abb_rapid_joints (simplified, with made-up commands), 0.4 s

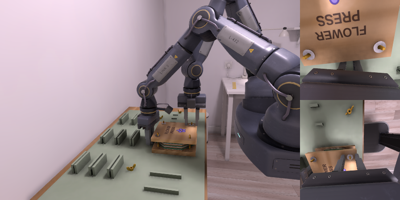R joints -45 44 -24 122 -4 26 -61, 347 -63 905, 0 0 -100, -100 -1 0, 32. L joints -44 74 -40 80 29 44 -8, 514 3 841, 0 0 -100, 21 98 0, 18. Torso joints 573. Base. Camera 299 776 1252, 25 -93 -28, -97 -24 -5
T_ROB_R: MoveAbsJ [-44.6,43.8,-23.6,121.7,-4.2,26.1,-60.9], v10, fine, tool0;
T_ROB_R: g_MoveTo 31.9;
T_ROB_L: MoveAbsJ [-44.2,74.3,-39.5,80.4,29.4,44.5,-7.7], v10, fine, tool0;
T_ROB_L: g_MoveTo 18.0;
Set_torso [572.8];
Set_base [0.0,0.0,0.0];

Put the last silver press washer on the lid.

T_ROB_R: MoveAbsJ [-45.5,42.2,-24.0,121.6,-4.5,27.8,-60.6], v30, fine, tool0;
T_ROB_L: MoveAbsJ [-45.0,72.7,-40.1,80.8,28.7,45.9,-7.4], v40, fine, tool0;
T_ROB_L: g_MoveTo 0.0;
